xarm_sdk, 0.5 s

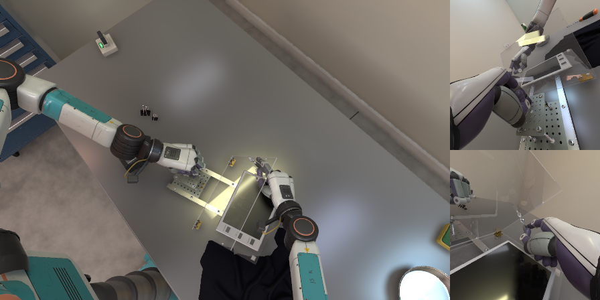R 540 -31 41, -10 57 -82, 70 62 35, 0, tips 33 78 94, 29 110 116, 5 29 74, -8 26 69, -19 29 65. L 407 100 70, 16 -30 -94, -66 67 -33, 0, tips 21 -44 80, 20 -40 114, 6 -36 87, -9 -31 78, -20 -32 71. Camera 362 -181 886, 18 32 -93, 76 -64 -8
right.set_servo_cartesian([539.9, -31.2, 41.1, 157.0, -27.3, 142.7])
right.set_gripper_position(0)
right.move_thumb(32.6, 78.4, 93.8)
right.move_index(29.2, 109.9, 115.6)
right.move_middle(5.4, 28.9, 74.1)
right.move_ring(-8.4, 25.7, 68.5)
right.move_little(-19.4, 28.5, 64.6)
left.set_servo_cartesian([407.2, 99.7, 70.0, -160.7, -5.1, -137.4])
left.set_gripper_position(0)
left.move_thumb(21.5, -44.3, 80.1)
left.move_index(19.7, -39.6, 114.0)
left.move_middle(6.0, -36.3, 86.9)
left.move_ring(-8.9, -31.3, 78.3)
left.move_little(-19.6, -32.3, 70.9)

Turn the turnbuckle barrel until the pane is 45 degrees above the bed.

right.set_servo_cartesian([527.4, -43.0, 41.3, 157.0, -27.3, 142.7])
right.move_thumb(33.3, 77.9, 94.4)
right.move_index(29.1, 109.9, 115.5)
right.move_middle(5.3, 29.2, 73.8)
right.move_ring(-8.7, 25.7, 68.7)
right.move_little(-18.5, 28.7, 64.4)
left.set_servo_cartesian([409.6, 101.7, 60.8, -161.1, -4.8, -137.0])
left.move_thumb(21.3, -44.8, 79.9)
left.move_index(16.7, -52.2, 119.2)
left.move_middle(6.6, -36.6, 87.1)
left.move_ring(-9.0, -31.1, 77.9)
left.move_little(-19.4, -32.3, 71.7)
